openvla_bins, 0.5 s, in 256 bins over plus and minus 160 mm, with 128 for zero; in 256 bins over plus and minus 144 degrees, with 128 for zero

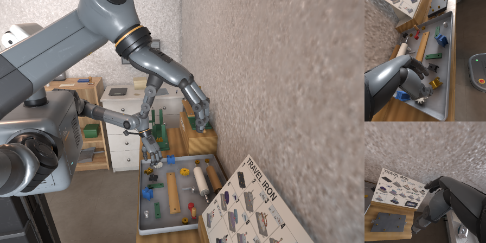R -20 -11 445, -1 90 44, 98 10 -18, 96, tips 17 -13 122, 29 106 123, 6 107 125, -18 107 121. L -170 204 1168, -13 84 52, -73 -44 52, 34, tips 17 -22 124, 26 -72 125, 6 -72 125, -15 -72 121. Base. Camera 775, 1 -90 -44

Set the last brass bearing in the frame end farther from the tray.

128 128 128 128 128 128 255 128 128 128 128 128 128 128 128 128 128 128 128 128 138 132 128 127 127 92 128 128 128 128 128 128 128 128 128 128 128 128 128 128 128
